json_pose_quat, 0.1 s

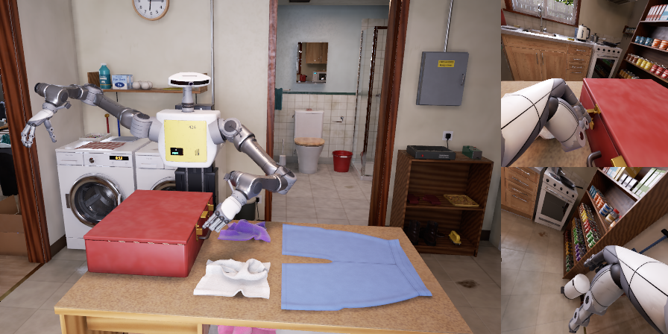R 379 -599 353, 0 0 -100, 87 -50 0, 104, tips 9 -10 133, 25 112 135, 7 113 135, -11 113 131. L 718 216 130, -1 -71 -71, -100 0 0, 0, tips 22 -48 87, 19 -51 134, 6 -47 80, -11 -43 72. Base. Camera 2043 487 729, -96 -8 -27, -8 100 1
{"right": {"position": [0.379, -0.599, 0.353], "rotation": [0.001, -0.866, -0.500, 0.001], "gripper": 0.104, "thumb": [0.009, -0.010, 0.133], "index": [0.025, 0.112, 0.135], "middle": [0.007, 0.113, 0.135], "ring": [-0.011, 0.113, 0.131]}, "left": {"position": [0.718, 0.216, 0.130], "rotation": [0.272, 0.653, -0.654, 0.269], "gripper": 0.000, "thumb": [0.022, -0.048, 0.087], "index": [0.019, -0.051, 0.134], "middle": [0.006, -0.047, 0.080], "ring": [-0.011, -0.043, 0.072]}, "base": [0.000, 0.000, 0.000]}

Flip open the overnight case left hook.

{"right": {"position": [0.378, -0.600, 0.353]}, "left": {"position": [0.717, 0.209, 0.123], "rotation": [0.271, 0.653, -0.654, 0.269], "thumb": [0.023, -0.047, 0.087], "index": [0.019, -0.051, 0.135]}}
